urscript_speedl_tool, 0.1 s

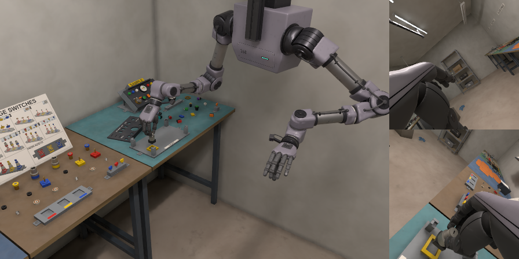R -203 871 1503, 0 100 0, -52 0 -86, 11, tips 15 32 124, 21 59 126, 5 57 125, -12 43 56, -28 40 50. L 280 754 1004, -32 77 -56, 38 64 66, 96, tips 15 12 123, 26 -105 124, 5 -106 125, -16 -106 122, -40 -102 103. Base. Camera 981, 1 49 87, 100 -1 0

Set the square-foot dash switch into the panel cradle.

speedl(in_tool([-0.007, -0.006, 0.075, 0.00, 0.00, 0.00]), a=5) # right
rq_move(255) # right
set_thumb([0.000, 0.000, 0.000]) # right
set_index([0.000, 0.000, 0.000]) # right
set_middle([0.000, 0.000, 0.000]) # right
set_ring([0.000, 0.000, 0.000]) # right
set_little([0.000, 0.000, 0.000]) # right
speedl(in_tool([0.000, 0.000, 0.000, 0.00, 0.00, 0.00]), a=5) # left
rq_move(0) # left
set_thumb([0.000, 0.000, 0.000]) # left
set_index([0.000, 0.000, 0.000]) # left
set_middle([0.000, 0.000, 0.000]) # left
set_ring([0.000, 0.000, 0.000]) # left
set_little([0.000, 0.000, 0.000]) # left
set_base([0.000, 0.000, 0.00])
